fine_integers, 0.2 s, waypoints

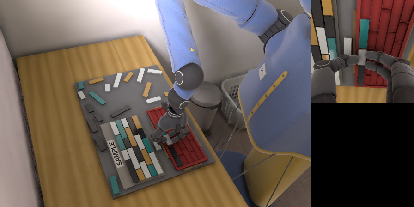R 520 140 38, 1 0 -100, -93 -38 -1, 14, tips 0 -19 158, 15 17 160, -15 17 160. Base. Camera 683 786 1033, -9 -64 -76, -100 3 9
51952,13954,3778,-26034,17547,-164,1409,0,-1940,15826,1517,1718,16008,-1517,1720,16006,0,0,0

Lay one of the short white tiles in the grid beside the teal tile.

51819,13910,3686,-26087,17582,-53,0,0,-1598,15641,1517,1445,15890,-1517,1447,15882,-1,-1,0
